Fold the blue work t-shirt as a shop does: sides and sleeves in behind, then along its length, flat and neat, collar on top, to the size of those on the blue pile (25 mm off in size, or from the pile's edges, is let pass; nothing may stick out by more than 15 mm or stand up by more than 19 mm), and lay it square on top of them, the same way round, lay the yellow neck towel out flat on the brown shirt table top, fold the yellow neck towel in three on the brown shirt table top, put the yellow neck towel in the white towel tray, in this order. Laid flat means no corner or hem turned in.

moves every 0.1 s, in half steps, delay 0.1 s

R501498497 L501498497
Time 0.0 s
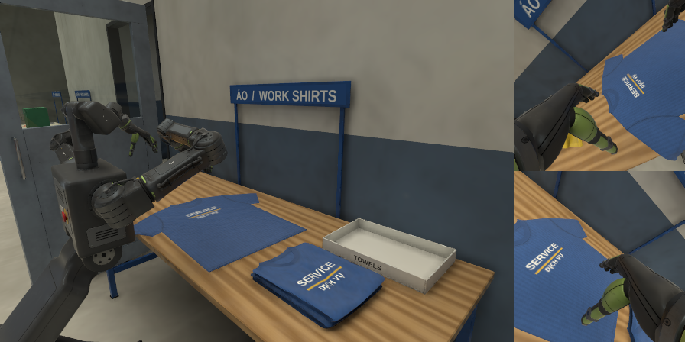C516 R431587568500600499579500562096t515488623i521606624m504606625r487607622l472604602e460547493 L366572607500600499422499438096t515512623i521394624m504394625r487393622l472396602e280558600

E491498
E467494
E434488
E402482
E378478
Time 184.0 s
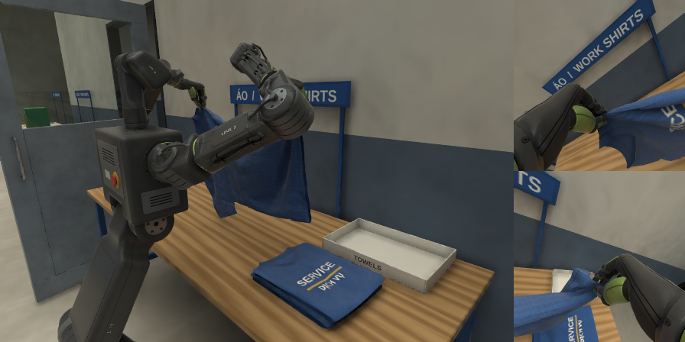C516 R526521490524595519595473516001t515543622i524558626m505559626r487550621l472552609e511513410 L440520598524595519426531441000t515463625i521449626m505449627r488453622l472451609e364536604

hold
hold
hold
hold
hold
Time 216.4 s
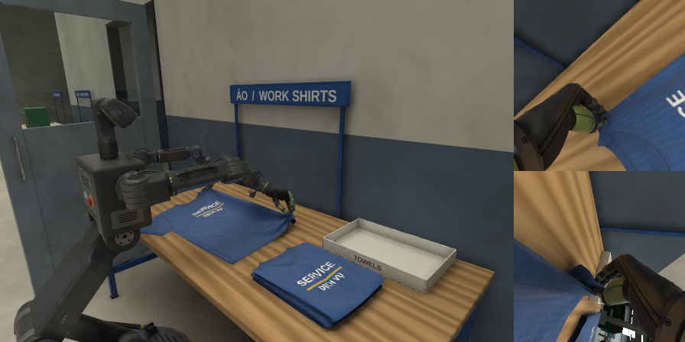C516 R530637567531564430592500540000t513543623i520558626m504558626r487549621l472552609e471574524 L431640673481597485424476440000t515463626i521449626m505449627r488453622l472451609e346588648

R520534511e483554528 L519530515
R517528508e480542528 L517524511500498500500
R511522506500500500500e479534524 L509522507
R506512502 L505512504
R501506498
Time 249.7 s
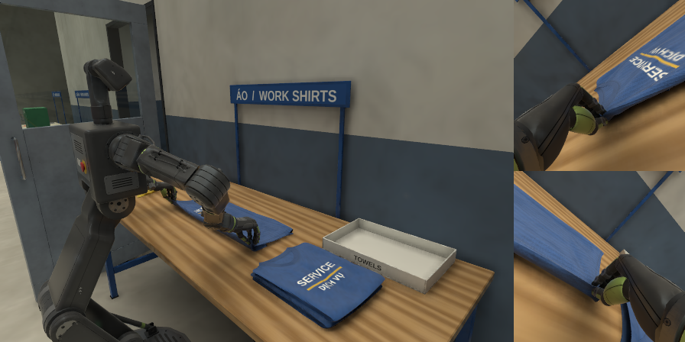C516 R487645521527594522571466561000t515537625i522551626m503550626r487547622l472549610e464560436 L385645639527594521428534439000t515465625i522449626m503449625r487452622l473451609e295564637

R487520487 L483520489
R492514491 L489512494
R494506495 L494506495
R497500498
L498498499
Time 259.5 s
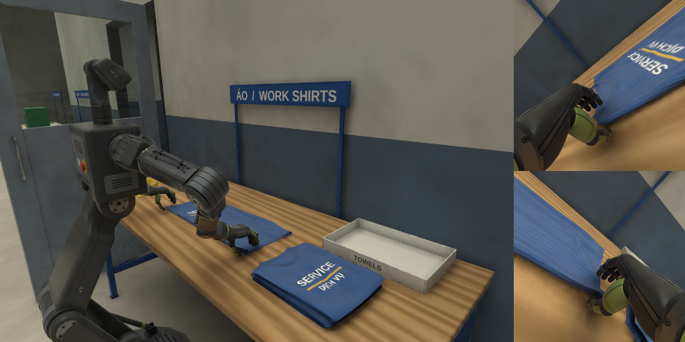C516 R482649516527594522572466561050t515515624i521581625m504580625r487581621l473583609e463561435 L380649636527594521429534439051t515486624i521420625m504419625r487419622l472417609e294565636

R491492493500498500500t500492500 L490494490
R491480493496496502500t500492500 L490480490499502504500t499507501
R496464499489494507500t500498500 L497464495495504509500
R501452506488492511500t500504500 L506452499492508514500t500495500
R503450510488492511500t500506500 L508452499490510515500t501493500
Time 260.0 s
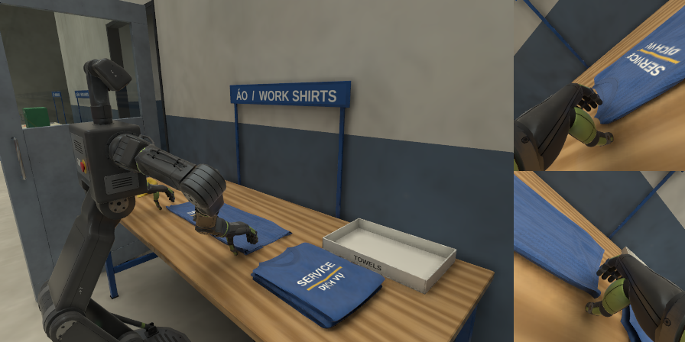C516 R481645515524595518571470564058t515507625i521581625m504580625r487581621l473583609e461558432 L379645634524595519427531440060t514495625i521420625m504419625r487419622l472417609e292561636

R503454512488488511500t500505499 L514454498493512515500t501493500
R504458518488482508500 L518458496494516513500
R503464525489478507500 L523462493494520511500
R503468535491478505500 L529466492495522509500
R503472538491480505500 L533472490497522508500
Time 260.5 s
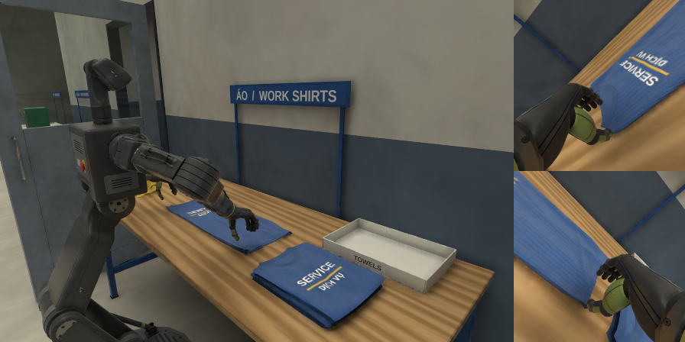C516 R481633519513599511563484576052t515513624i521581625m504580625r487581621l473583609e459552429 L383634633513599511416517449053t515487625i521420625m504419625r487419622l472417609e290554635

R501478537493482505500 L530478491497518508500
R500486526496488502500 L522486492498512506500
L511492496
L501496498
R497498498
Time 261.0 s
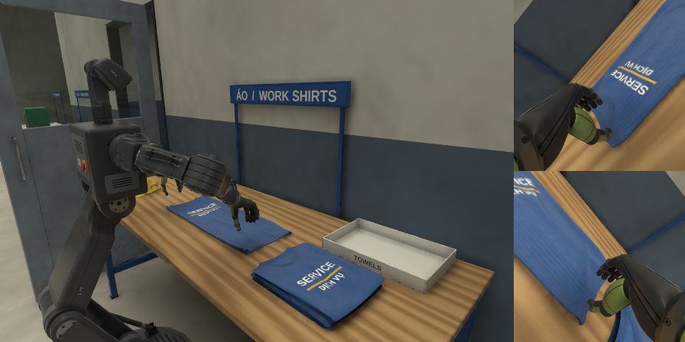C516 R482629527509599507553490584052t515513624i521581625m504580625r487581621l473583609e463552433 L389629631508599507409510461053t515487625i521420625m504419625r487419622l472417609e293556637

hold
hold
hold
R500500500 L497500500
hold
L498500499
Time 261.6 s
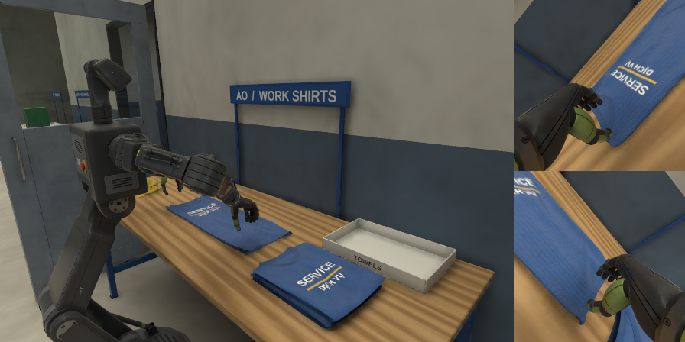C516 R482629527509599507553489584052t515513624i521581625m504580625r487581621l473583609e463552433 L389629632508599507409511461053t515487625i521420625m504419625r487419622l472417609e293555637

hold
hold
R501498508499494502500t500498500i500502500m500502500r500502500l500502500 L504498495500504500500t500502500i500498500m500498500r500498500l500498500
R504496521499490502500 L512496492499510502500
R506494538499484502500 L521494486500518503500
R507494552496476502500 L531494481499524504500e527508514
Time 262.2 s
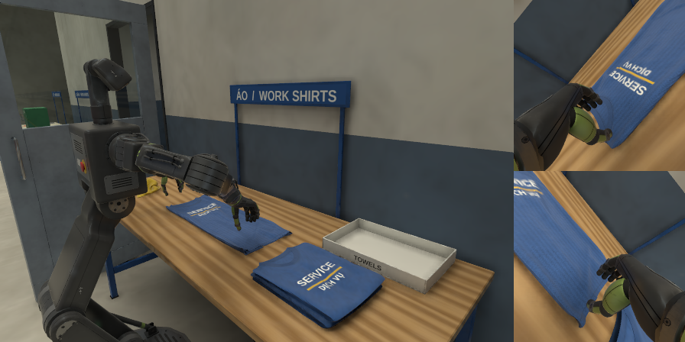C516 R482629529508599506550490586054t515512624i521582625m504582625r487582621l473584609e465552435 L390629631508599506407510464055t515488625i521419625m504418625r487418622l472416609e293556637

R506494563496470502500e541488564 L538496474499528504500
R505494571496468502500e542484572 L541496471499532504500
R504494572495466503500e540482575 L542496467498534506500
R500496571495466503500e538478581 L545494466496534505500
R495496570496468502500 L544496464496534505500
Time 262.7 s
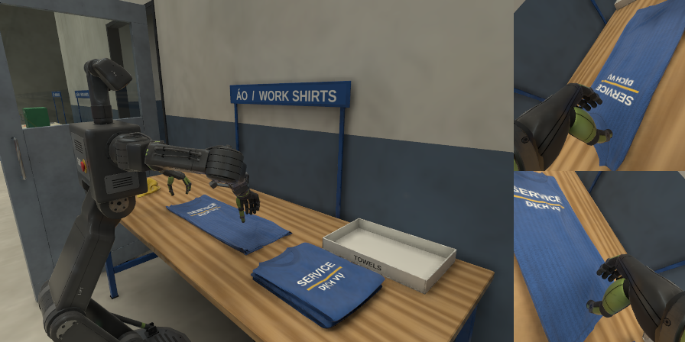C516 R484628547504600504525495597055t515512624i521583625m504582625r487583621l473585609e475550452 L400628624505600504401505490056t515489625i521418625m504417625r487418622l472415609e303560642

R492496571496468502500 L544496461499532504500
R490496571496466502500 L545496459499532504500
R487496571496466502500 L545500459499534504500
R480498573499468502500 L548500456499532502500
R473502576500470500500 L551502451500530500500
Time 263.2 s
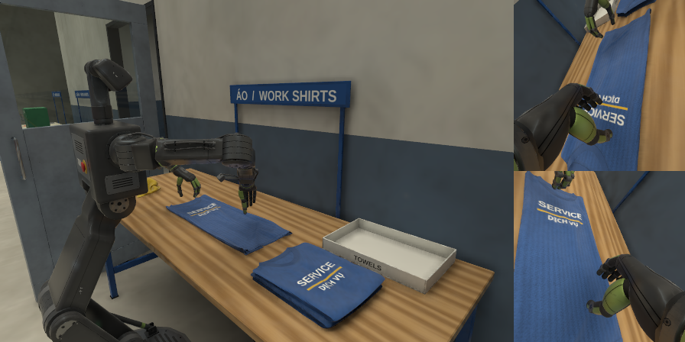C516 R482628566501600500494500600055t515512624i521583625m504582625r487583621l473585609e481546475 L413628613500600501402500522056t515489625i521418625m504417625r487418622l472415609e319564646

R468506579500472500500e500528584 L553504445500530500500
R467508584500472500500e493530589 L555508444500530500500
R465512582500470500500e487538587 L556512445500528500500
R465516579502472501500e481542585 L553516445500528500500
R466520572501472498500 L548520446500530500500
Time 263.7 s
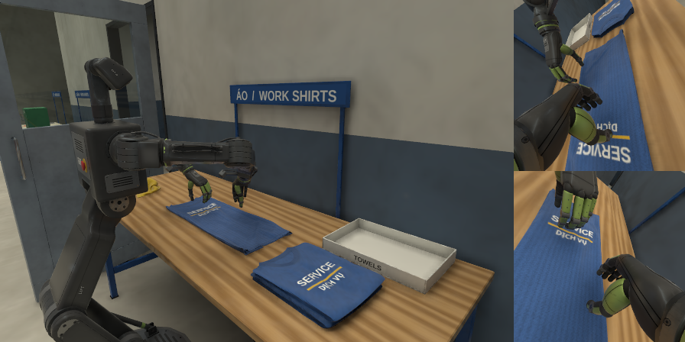C516 R474630589500600499467501594056t515512624i521583625m504582625r487583621l473585609e480553497 L428630600500600501412500548056t515489625i521418625m504417625r487418622l472415609e340568646

R468518566501472498500 L544518451500530497500
R472526552500474500500 L536526457500526497500
R478534541501476498500 L527536466500524500500
R483548528501480498500 L518548474500520500500e540522478
R486556517502486501500 L513556480500514500500
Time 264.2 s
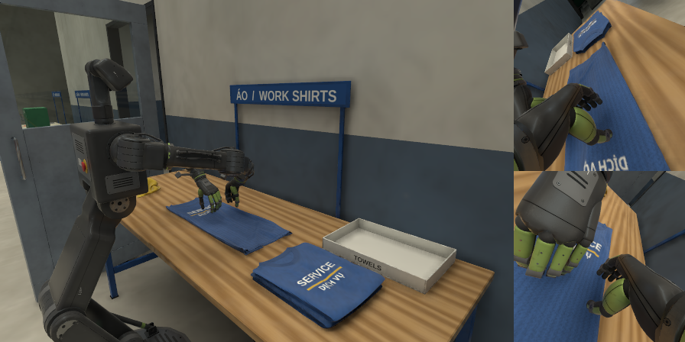C516 R467638606500600500444501583056t515512624i521583625m504582625r487583621l473585609e472565517 L439638588500600500428500570056t515489625i521418625m504417625r487418622l472415609e358574641

R491546511500490500500 L507548488500510500500
R495530506501494498500 L503532492
R497514500 L501514496501502498500
hold
hold
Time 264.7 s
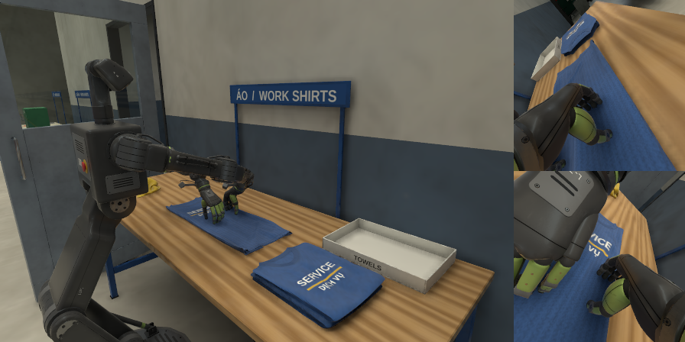C516 R465649609500600500437500578056t515512624i521583625m504582625r487583621l473585609e466574524 L442649585500600500434500576056t515489625i521418625m504417625r487418622l472415609e362579637

hold
R498498499
hold
L500496497
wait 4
R501498493
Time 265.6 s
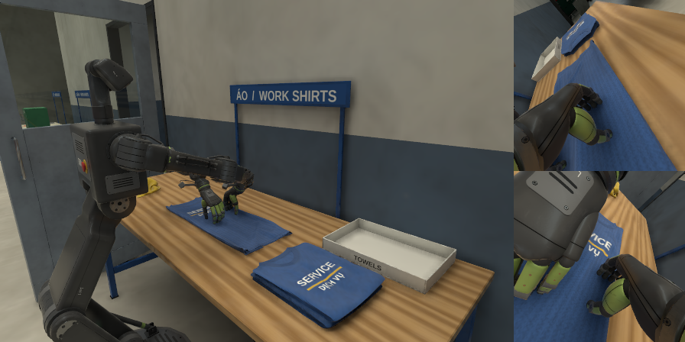C516 R465649609500600500437500578056t515512624i521583625m504582625r487583621l473585609e465574524 L442648584500600501434500575056t515489625i521418625m504417625r487418622l472415609e362579637

R504498488 L498500496
R508500486 L497502495
R508502486 L497504495
R503506490 L498506496
R501506493 L498506496
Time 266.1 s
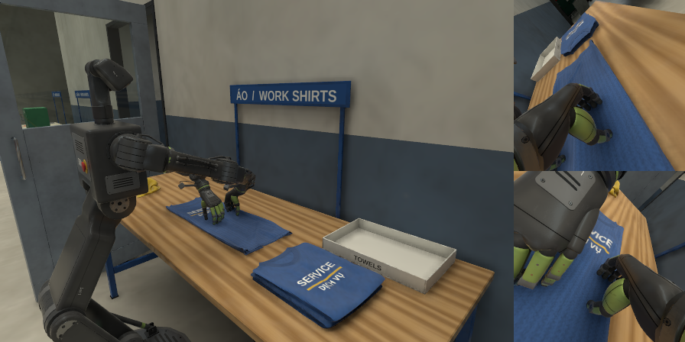C516 R467649607500600500437500578056t515512624i521583625m504582625r487583621l473585609e467574522 L441649584500600501434500575056t515489625i521418625m504417625r487418622l472415609e362579636

R498506496 L497506498
R500506497 L498506499
hold
hold
L498502499
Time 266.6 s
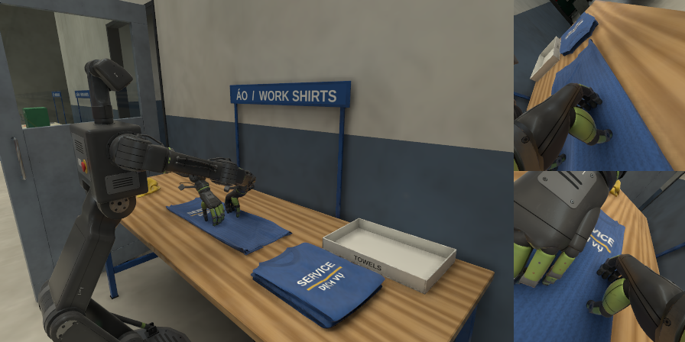C516 R467651606500600500437500578056t515512624i521583625m504582625r487583621l473585609e466575522 L441651584501600501434500575056t515489625i521418625m504418625r487418622l472415609e362580636

Lt500500499
Ri501499501
Rt500499501
Li500499500
Rt500505500i500495500m500495500r500495500l500494500 Lt500494500i500505500m500505500r500505500l501505500
R498502496t500504500
Rt500504500i500495500m500495500r500495500l500494500 L498502499i500505500m500505500r500505500l500505500
Rt500504500i500494500m500495500r500495500l500494500 Lt500496500i500505500m500505500r500505500l500504500
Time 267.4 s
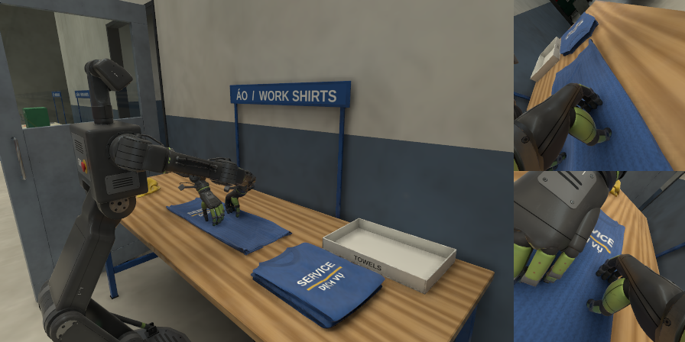C516 R467651606500600500437500578050t515514625i521579626m504579625r487578621l473579609e466575522 L442651584501600500434500575049t515485624i521421625m504421625r487422622l473420609e362581636

R498502499t500504500i500494500m500495500r500495500l500494500 Lt500496500i500505500m500505500r500505500l500504500
Rt500505500i500493500m500495500r500495500l500494500 Li500505500m500505500r500506500l500504500
Rt500505500i500493500m500495500r500495500l500495500 Lt500496500i500505500m500505500r500506500l500504500
Rt500505500i500493500m500495500r500495500l500495500 Lt500496500i500505500m500505500r500506500l500505500
Rt500506500i500492500m500495500r500495500l500495500 Lt500496500i500505500m500505500r500506500l500505500
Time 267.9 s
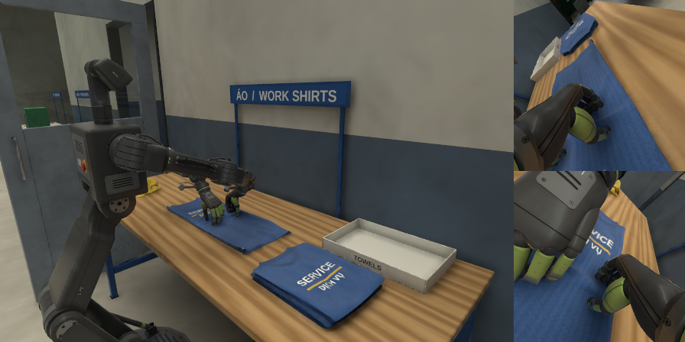C516 R467651607500600500437500578039t515517625i521571626m504572625r487571621l472571609e466575523 L442651584501600500434500575039t515481624i521427625m504427625r487430622l472426609e362581636

Rt500506500i500492499m500495500r500495500l500495500 Lt500496500i500505500m500505500r500506500l500505500
Rt500507500i500491499m500495500r500495500l500495500 Lt500496500i500505500m500505500r500506500l500505500
Rt500507499i500492499m500495500r500495500l500495500 Lt500496500i500506500m500505500r500506500l500505500
Rt500508500i500493500m500495500r500495500l500495500 Lt500496500i500506500m500505500r500506500l500505500
Rt500507500i500494500m500495500r500495500l500495500 L497504500t500495500i500506500m500505500r500506500l500505500
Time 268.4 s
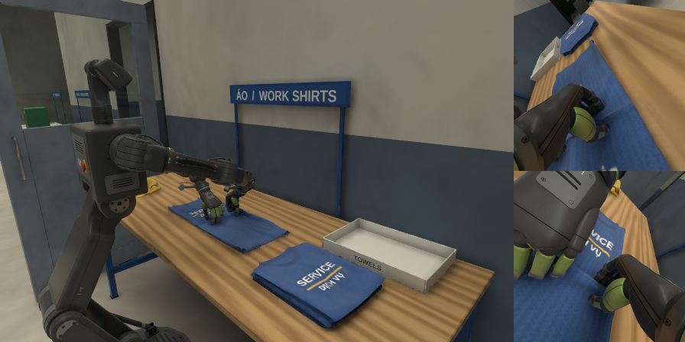C516 R467651606500600500437500578024t515524625i521562626m504564625r487563621l472563609e466575523 L442651584501600500434500575028t515477624i521434626m504434625r487439622l472434609e362581636

Rt500507500i500493500m500495500r500495500l500495500 Lt500495500i500506500m500505500r500506500l500506500
R498504496t500509499i500492499m500495500r500495500l500495500 Lt500495500i500507500m500505500r500506499l500506500
Rt500509499i500491499m500494500r500495500l500495500 Lt500494500i500507500m500506500r500507499l500506500
Rt500507499i500491498m500494499r500495500l501495500 Lt500494500i500508499m500506500r500506499l500506500
Rt501504499i499496498m500494499r500495500l501495500 Lt500493500i500509499m500506500r500506500l500506500
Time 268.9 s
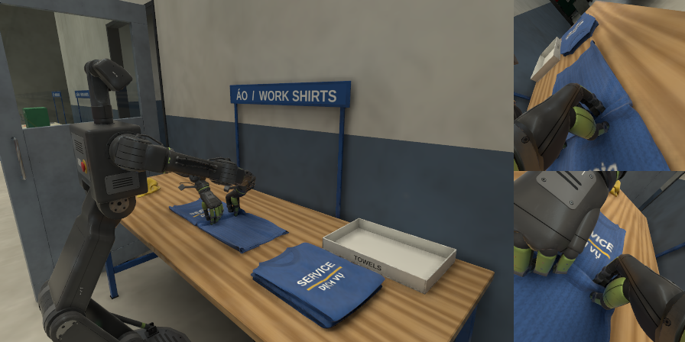C516 R467651606500600500437500578011t514530625i522555627m504557626r487556622l472555609e466575523 L442651583501600500434500575017t515473625i521441626m504441626r487448622l472443609e363581636

Rm500494500r500494500l500495500 Lt500496499i500508499m500506499l501506500
Ri499500499m500495500r500494500l500496500 Li500508499m500506499l501505500
Rm500494500r500495500 Li500502499m500506499
Rt501508498i500497499m500498498 Lt500496499m500506500
Rt502523493i499490496m500494496 Lm500506499
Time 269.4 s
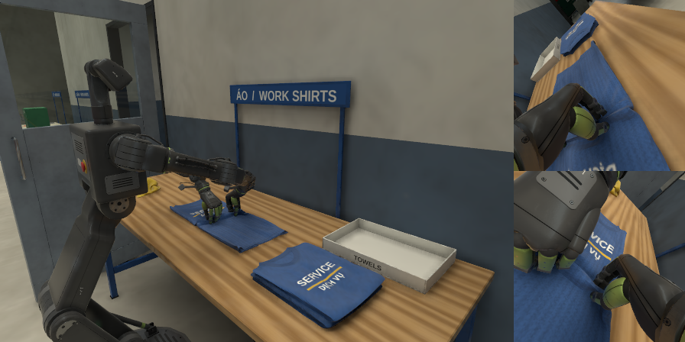C516 R467651607500600501437500578008t514529625i521553625m504551626r487549622l472549609e466575523 L442651583501600500434500576010t515474625i521449626m504448626r487452622l473451610e363580636

Rt504536485i499483492m501491494 Lt501483496i499508497m500503498
Rt506540481i498480490m501489494 Lt503468490i498516494m501506496
Lt505456481i497521489m501509494
Li497521489
Ri498479490m501488494 Lt505458481m501510495
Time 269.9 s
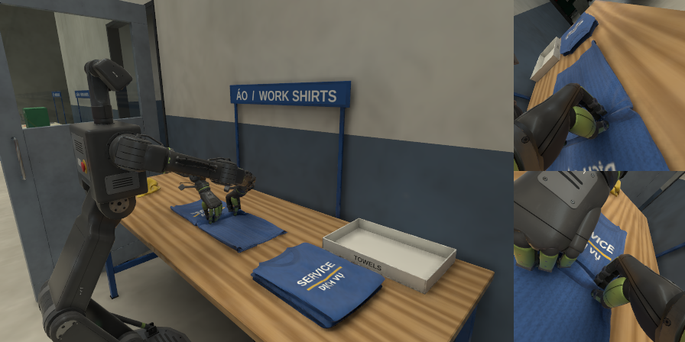C516 R467651606501600500437500578003t515534624i522552625m504551625r487549623l472549609e466575522 L442651584501600501434500576005t515471625i522450625m503451625r487452622l473451609e363580636

Rt505538481 Lt505458480
Lm502511495
Rt506539480i498479490m503488494 Lt505458480
hold
Ri498478490
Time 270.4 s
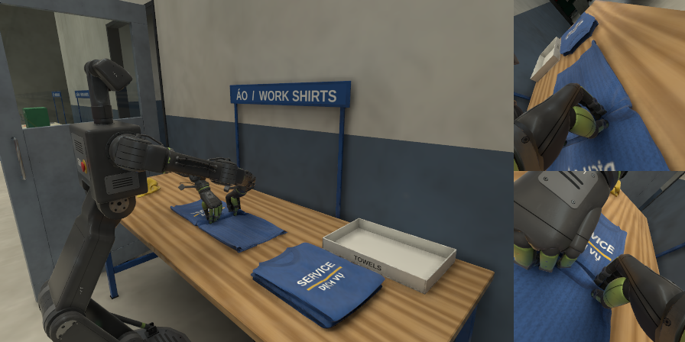C516 R467651606501600500437500578002t514534624i521552625m501550625r487549623l472549609e466575522 L442651584501600501434500576005t515470625i522450626m506451626r487452622l473451609e363580636

hold
Rt506540480m503488494
Rt506541480m503488494
Rm503487494
R500502497e498496506 L496504499
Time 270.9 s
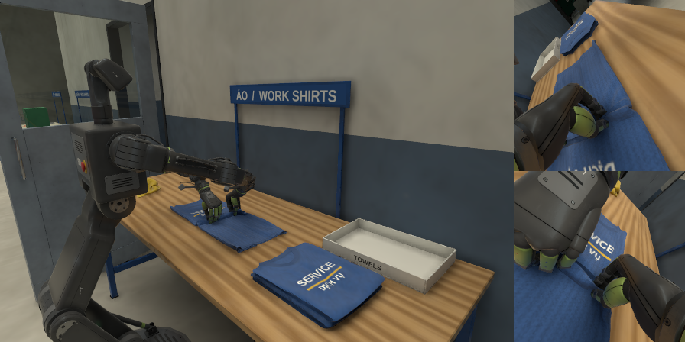C516 R467651606500600500437500578002t515533625i521551626m505550626r487549623l472549609e466575523 L442651584501600501434500576005t516469625i522449626m506451626r487452622l473451609e363580636

R498496496i498478489 L494498498
R497488498 L495490496499502502500
R496478499 L497480498
R496464499 L498466496500502500500
R496452499 L498454496500504500500
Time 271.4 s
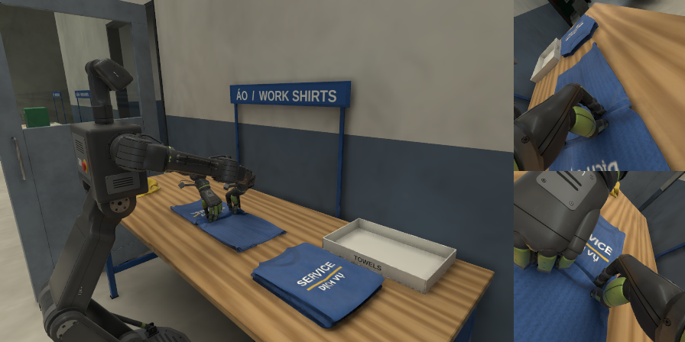C516 R466648607500600500437500578002t516533625i520551626m508550626r487548622l472549609e467573522 L442648584500600500435500576005t516469625i522449626m506450626r487452622l473451609e362579636

R497446500 L498446496500504500500
R496440502 L498440496e504468511
R496438499500498500500 L498438496e504466511
R497436498 L497438498e501468511
R495436496e511464496 L495438496
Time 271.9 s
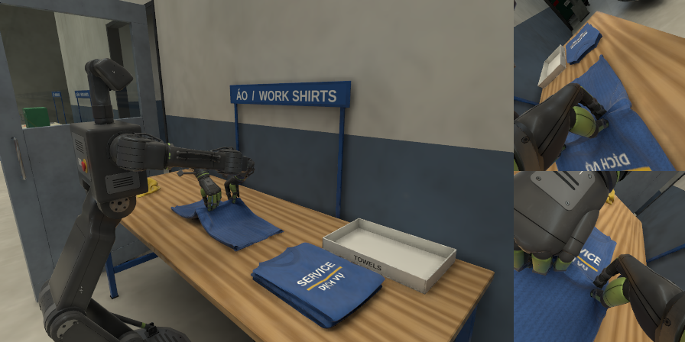C516 R466633607501600500437500577002t516533625i520551626m508550626r487548622l472549609e471565519 L441633583500600500437500578005t516469625i522449626m506450626r487452622l473451609e363572639

R495438496e509462495 L497436495
R495438496e508462496 L497436495
R494438495 L497438495
R495436496500498500500 L497438495500498500500
R494436495 L494438495
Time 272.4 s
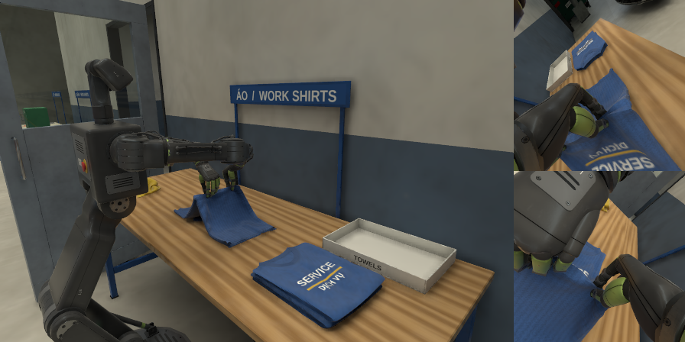C516 R465616607501600500436500577002t516533625i520551626m508550626r487548622l472549609e474554517 L441616583500600500437500577005t516469625i522449626m506450626r487452622l473451609e363564642

R494436495 L494438495
R494438495 L495438493
R494438495e500468500 L495438493
R494438495500498500500e499462502 L495438493
R495438493 L495438493
